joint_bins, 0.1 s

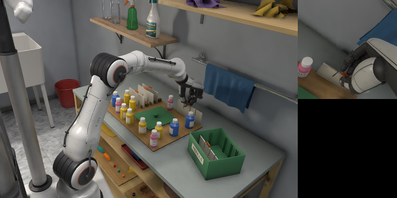R joints -22 23 88 -26 34 16, 739 256 103, 8 2 -100, 99 15 8, 13, tips 21 49 176, 34 84 178, 9 84 177, -14 57 94, -30 55 84. Torso joints 343. Base. Camera -40 -658 787, 44 75 -50, 88 -48 4

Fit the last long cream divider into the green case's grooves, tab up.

128 129 128 128 128 128 20 128 130 128 128 126 128 128 126 128 128 128 128 128 128 128 128 128 128 128
